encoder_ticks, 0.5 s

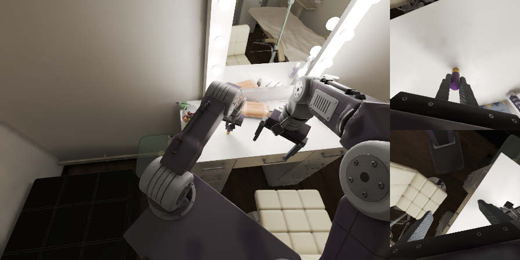R joints -31 27 88 0 65 31, 407 18 317, 0 0 -100, 0 100 0, 110. L joints 5 69 71 -4 30 13, 570 245 55, 17 5 -98, -26 96 0, 20. Torso joints 798. Camera -1 46 850, 45 36 -82, 62 -78 0
1699,2356,3048,2047,2788,2397,110,2110,2837,2854,2004,2387,2195,20,798

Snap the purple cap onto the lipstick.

1698,2355,3049,2047,2788,2397,110,2110,2836,2860,2004,2382,2196,56,798
